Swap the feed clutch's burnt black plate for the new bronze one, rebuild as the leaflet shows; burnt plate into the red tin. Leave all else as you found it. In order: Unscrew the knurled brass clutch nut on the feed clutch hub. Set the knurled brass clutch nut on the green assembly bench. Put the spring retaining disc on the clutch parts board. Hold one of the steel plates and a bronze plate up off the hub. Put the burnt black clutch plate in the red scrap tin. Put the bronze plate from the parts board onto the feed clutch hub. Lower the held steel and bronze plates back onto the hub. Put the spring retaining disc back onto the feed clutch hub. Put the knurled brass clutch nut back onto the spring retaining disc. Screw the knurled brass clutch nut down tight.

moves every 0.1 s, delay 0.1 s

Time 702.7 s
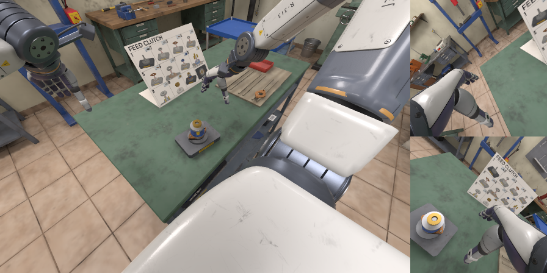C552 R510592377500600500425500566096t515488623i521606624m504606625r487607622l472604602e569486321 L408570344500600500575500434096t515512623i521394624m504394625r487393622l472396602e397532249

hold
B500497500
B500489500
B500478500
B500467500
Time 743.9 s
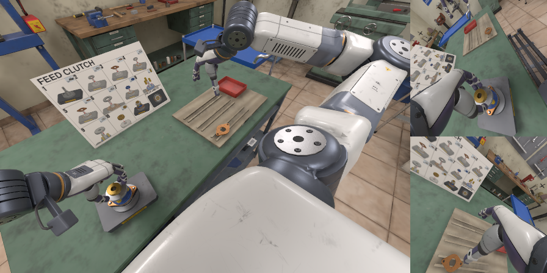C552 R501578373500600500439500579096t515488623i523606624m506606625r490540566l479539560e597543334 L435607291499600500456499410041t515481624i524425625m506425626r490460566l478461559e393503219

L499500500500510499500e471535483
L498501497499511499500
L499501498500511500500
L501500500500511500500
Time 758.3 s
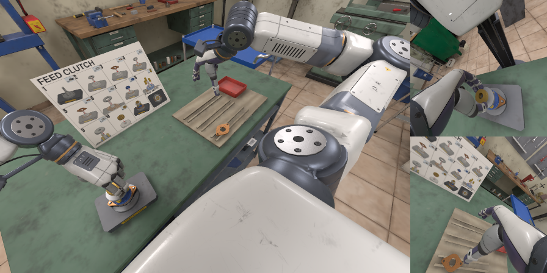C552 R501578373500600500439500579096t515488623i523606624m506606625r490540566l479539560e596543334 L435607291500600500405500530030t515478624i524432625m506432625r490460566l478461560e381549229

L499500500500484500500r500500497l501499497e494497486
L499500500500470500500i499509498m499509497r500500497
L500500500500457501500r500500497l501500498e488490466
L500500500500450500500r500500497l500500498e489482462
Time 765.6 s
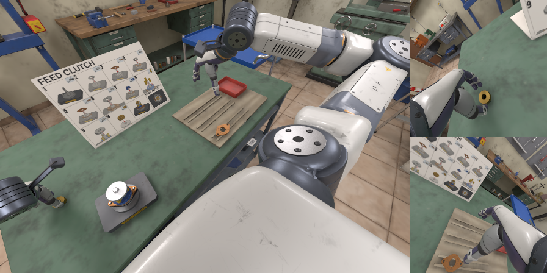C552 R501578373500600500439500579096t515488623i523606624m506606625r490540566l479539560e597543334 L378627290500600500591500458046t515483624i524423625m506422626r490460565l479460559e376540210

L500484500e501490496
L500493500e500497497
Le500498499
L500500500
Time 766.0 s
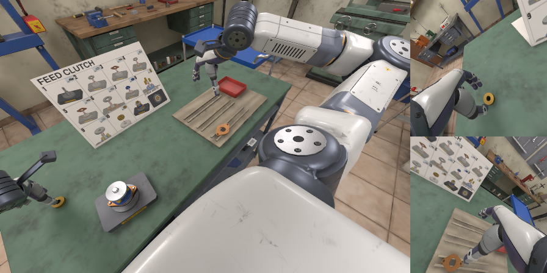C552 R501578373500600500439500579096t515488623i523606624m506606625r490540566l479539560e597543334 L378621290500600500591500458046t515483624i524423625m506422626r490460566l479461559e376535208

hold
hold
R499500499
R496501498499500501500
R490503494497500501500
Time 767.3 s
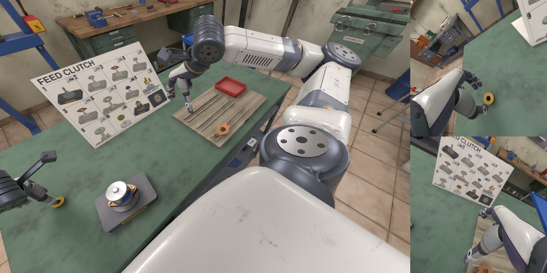C552 R475583351492598480436511576096t515488623i523606624m506606625r490540566l479539560e576551352 L379621290500600500591500458046t515483624i524423625m506422626r490460566l479461559e376535209

R461502449493498499500e447500525
R464501447495498498500e443494522 Le500499499
R468500446497498498500e440489517
R474500448500499497500e439486513
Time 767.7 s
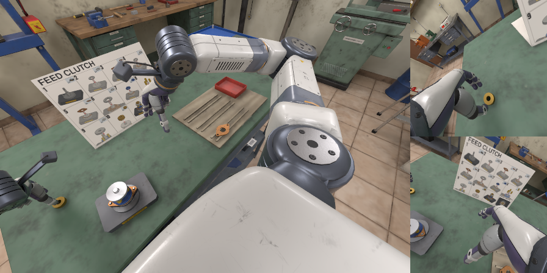C552 R462584333495596473435517574096t515488623i523606624m506606625r490540566l479539560e559551359 L378621290500600500591500458046t515483624i524423625m506422626r490460566l479461559e376535209

R480500450502500496500e439479508
R485500453504500496500e439475502
R489501458505500497500e444474497
R493502463507500498500e447474492
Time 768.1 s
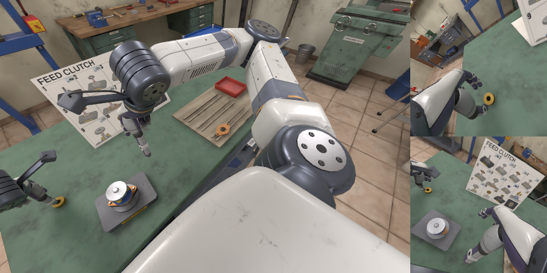C552 R454583313500597477435518574096t515488623i523606624m506606625r490540566l479539560e534543363 L379621290500600500591500458046t515483624i524423625m506422626r490460566l479461559e376534209

R496502469508501498500e452473489
R499503474509501499500e457473486
R500503479509502500500e462475485
R501502484508502500500e469478485
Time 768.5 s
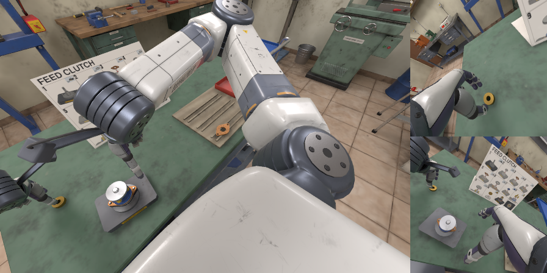C552 R453585301501599488437510577096t515488623i523606624m506606625r490540566l479539560e514532359 L379621290500600500591500458046t515483624i524423625m506422626r490460566l479461559e377535209

R501501488507501500500e474482485
R501501491506501501500e480485487
R501501494505500501500e485489489
R501501497503500500500
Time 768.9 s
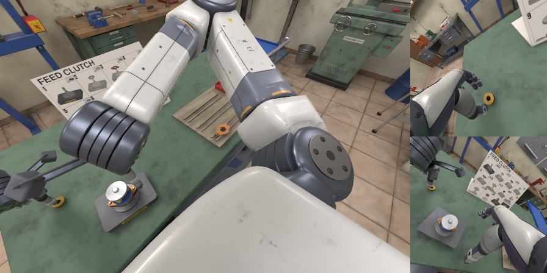C552 R453585296500600499438501579096t515488623i523606624m506606625r490540566l479539560e501523352 L379621290500600500591500458046t515483624i524423625m506422626r490460566l479461559e376534209

hold
hold
R496505499t500503501i500496501m500496500
R490511497t500512501i500485501m500488500
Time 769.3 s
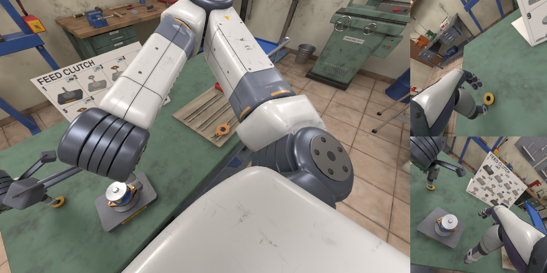C552 R453586296500600500438500579096t515488623i523605624m506606625r490540566l479539560e500522352 L378621290500600500591500458046t515483624i524423625m506422626r490460566l479461559e376534209

R481520494m500488500
R473528492t500512500i501489500m500488500
R468533492t500505501i500499500m500497500
R469533492t501521500i500490500m500489499r500500498l500500498e471519487
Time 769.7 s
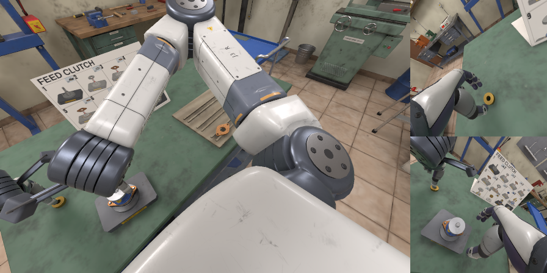C552 R444595294501600500438501579074t515502624i524589626m506592625r490540566l479539560e493527349 L379621290500600500591500458046t515483624i524423625m506422626r490460566l479461559e376534209

R477525494t500507500i500497500m500497500r500500499l501500500
R486516496t501521498i499490500m500490499r500500498l500500498
R493507498t499491500i500504500m500502501r500500501l500500501
R498502499500500501500t499490500
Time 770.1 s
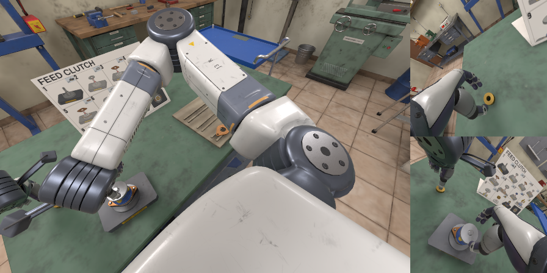C552 R436604292501600500438501579049t516519624i523582626m506584625r490540565l479539558e484534345 L379621290500600500591500458046t515483624i524423625m506422626r490460566l479461559e377535209

hold
Rm500502500
hold
R500502500
R499505500
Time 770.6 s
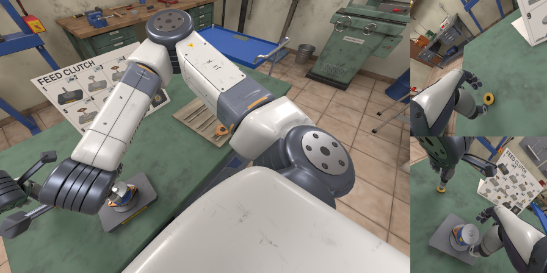C552 R436604292500600500438500579068t515506625i523588626m506588626r490540566l479539560e483534345 L379621290500600500591500458046t515483624i524423625m506422626r490460566l479461559e376535209

R499510500
R500514500
R500515500t500504500i500496500m500495500
R500512500
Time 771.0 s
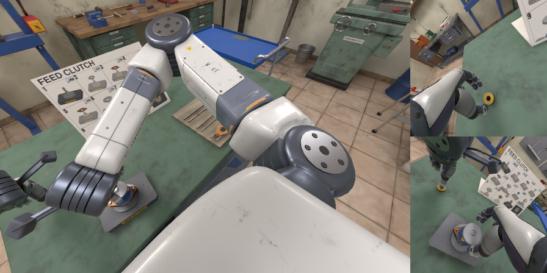C552 R435608292500600500438500579068t515506625i523588626m506588626r490540566l479539560e482537345 L379621290500600500591500458046t515483624i524423625m506422626r490460566l479461559e376535209

R500508500i500496500m500495500
Rt500503500i500496500m500495500
Rt500503500i500496500m500495500
Rt500503500i500495500m500494500
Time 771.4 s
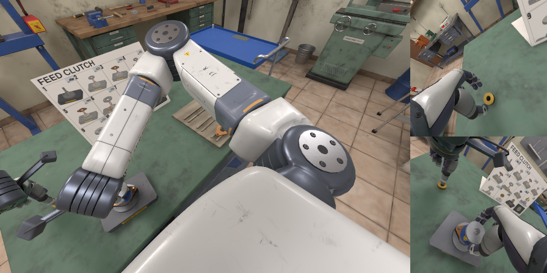C552 R435611292500600500438500579057t515510625i523582626m506581626r490540566l479539560e482539345 L378621290500600500591500458046t515483624i524423625m506422626r490460566l479461559e376535209

Rt500503500i500495500m500498500
Ri500499500m500498499
Rt501510499i500497499m500495498r500500498l500500498
Rt501516498i499493499m500492498r500500497l501500497
Rt501517498i499492499m500491498r500500497
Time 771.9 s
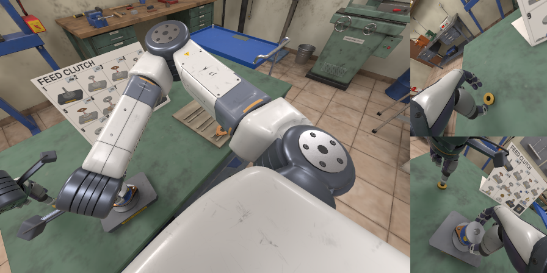C552 R435611292500600500438500579054t515511625i524580626m506579625r490540566l479539559e482539345 L379621290500600500591500458046t515483624i524423625m506422626r490460566l479461559e376535209

Rt501518498i499490499m500490498r500500497l501501497
R500499500m500489498r500500497
R500494500r500500497l500500498
R500487500m500490498r500500497l500500498
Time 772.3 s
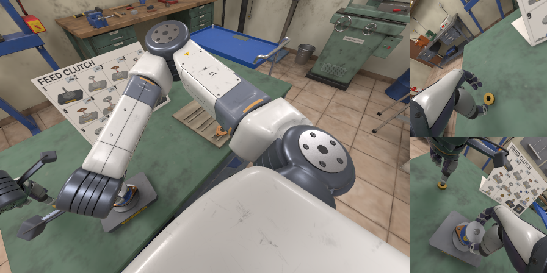C552 R435611292500600500438500579052t515513625i524579625m506578625r490540562l479540555e482539345 L379621290500600500591500458046t515483624i524423625m506422626r490460566l479461559e376535209

R501479503e507483501
R502476508r500501497l500501498
R504481519
R508492532500499500500
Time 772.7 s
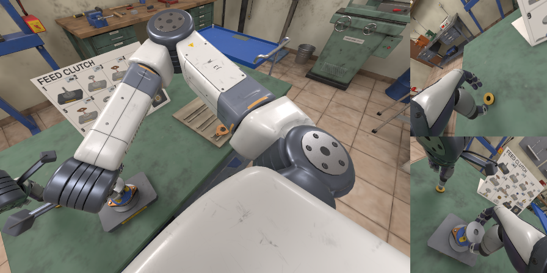C552 R436604293500600500438500579052t515512625i524579625m506578625r491540558l479540553e485533346 L379621290500600500591500458046t515483624i524423625m506422626r490460566l479461559e377534209

R512501545500498500500t500519497r499501499l500501499
R516505552500498500500e557502527 L501500501t500506500i500494500m500495499
R518506554500498500500e562504524 L506497500500501501500t500510500i500490500m500490499
R520506552r500502499e565506521 L513494500500503501500i500491500m500492500
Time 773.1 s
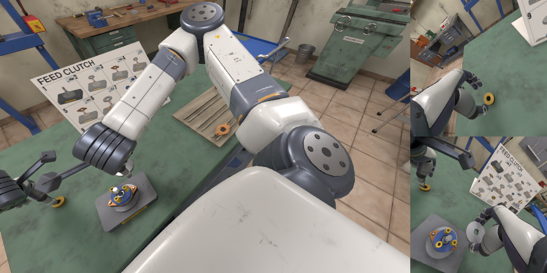C552 R440603309500600500437500578052t515512625i524579625m506578625r490541557l478542552e503533356 L379621290500600500591500458048t515484624i524422625m506421625r490460566l479461559e377534208

R523507552500498500500e565509514 L524488500500506500500
R525507550e566510510 L536484502500508500500t500502500
R528507550501498501500e567511504 L545479502500511500500
R531507548501498501500e566512498 L550478502500512500500
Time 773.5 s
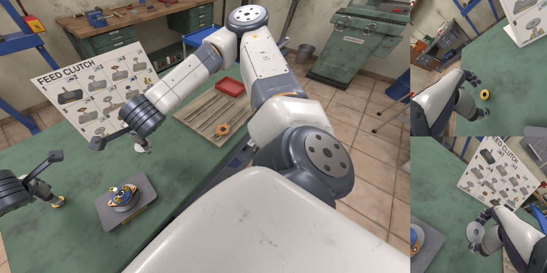C552 R449606331500600500435500576052t515512624i524579625m506578625r490543556l478542551e530536362 L388616290499600500587501451065t515493624i524413625m507413625r490460566l479461559e377532210

R534507546500498500500e567513493 L552477502500512500500
R535507543500498500500e564514488 L553478502500512501500
R538508542500498500500e562516483 L554482502500513500500
R541508540501498500500e560517478 L555488502500513500500
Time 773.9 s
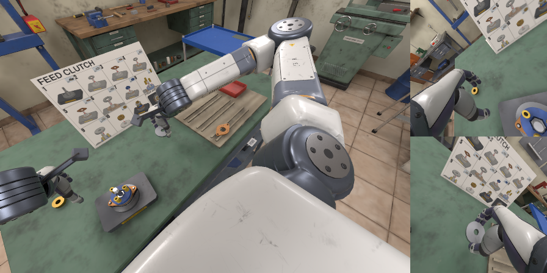C552 R463609349500600500432500574052t515512624i524579625m506578625r490543556l478542551e556541359 L408607291498600501578502437066t515494624i524413625m507413625r490460566l479461559e380525215

R543508537500498500500e558519475 L552493502500512500500
R545507534500498500500 L546498502500511500500
R547507532500498500500 L534500502500509500500
R549508529501498500500 L521501500500505500500
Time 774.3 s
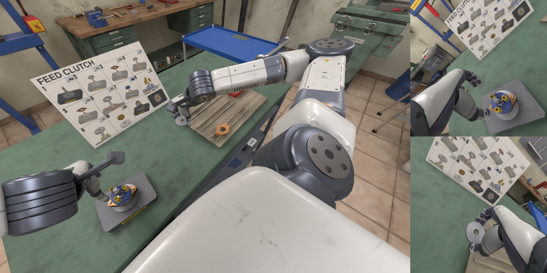C552 R480612365500600500430500572052t514512624i524579625m506578625r490543556l478542551e580549349 L429604291498600501566502425066t515494624i524413625m507413625r490460566l479461559e385522226

R550507526501498500500e542521461 L509500500500502499500
R552507523500498500500 L503500500
R552507520500498500500
R553507519500498500500
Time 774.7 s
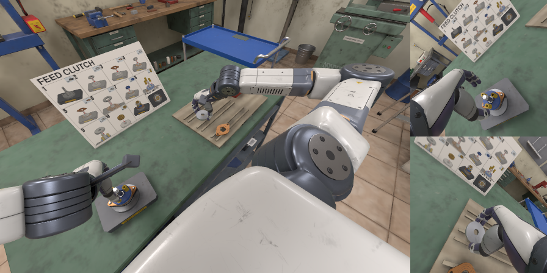C552 R500615376499600500428499570052t514512624i524579625m506578625r490543556l478542551e597557334 L435604291499600501562502422066t515494624i524413625m507413625r490460566l479461559e387522230

R554507516500498500500e524511462
R554507514500498499500e521509464
R549505511500498499500e516508469
R542505508500498500500
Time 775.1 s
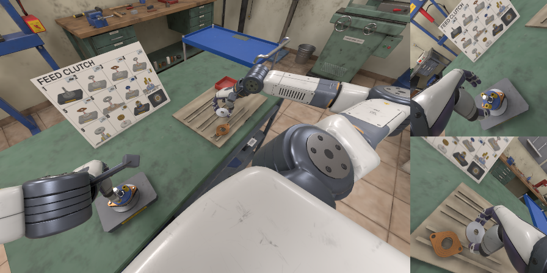C552 R523618382499600500426499568052t514512624i524579625m506578625r490543556l478542551e607561318 L435604291499600501562502421066t515494624i524413625m507413625r490460566l479461559e387522230

R531503505
R521503503500499499500
R510501501
hold
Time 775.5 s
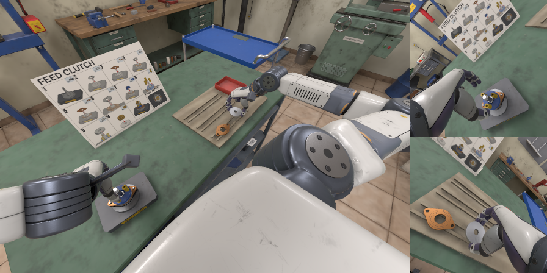C552 R536619385499600500425499566052t514512624i524579625m506578625r490543556l478542551e611563310 L435604291499600501562502422066t515494624i524413625m507413625r490460566l479461559e387522230

R500500500t502518497
R500500500
hold
R500502500t502527495i499487498m500487497 L500503500
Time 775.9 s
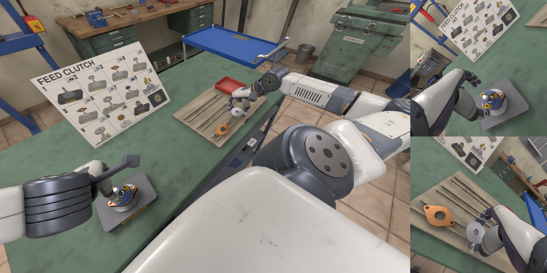C552 R537620385500600500425500566052t515512624i524579625m506578625r490543556l478542551e611563310 L435604291499600501562502422066t515494624i524413625m507413625r490460566l479461559e387522230

R499507500t502530494i499486498m500485496 L500509500
R499514500t502531494i499484498m500484496 L500519500
R499518500 L500531500e499520511
R500518500 L500536500e500523513
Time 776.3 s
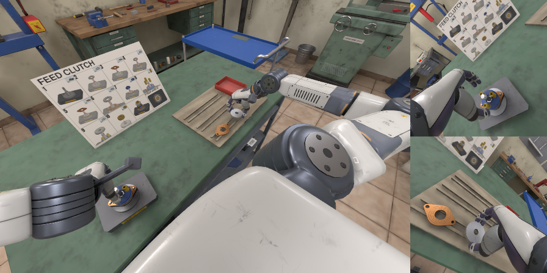C552 R537622385500600500425500566051t515513624i524578625m506578625r490543556l478542551e611563310 L435608292499600501562502421066t515494624i524413625m507413625r490460566l479461559e387525231

R500514500 L500534500e501523512
R500508500t501516498i499493499m500492498 L500526499t500494500i500506500m500505500
Rt500501500i499500500m500499500 L500518499
Rt500498500i500502500m500502500 L500511499t500494500i500506500m500505500
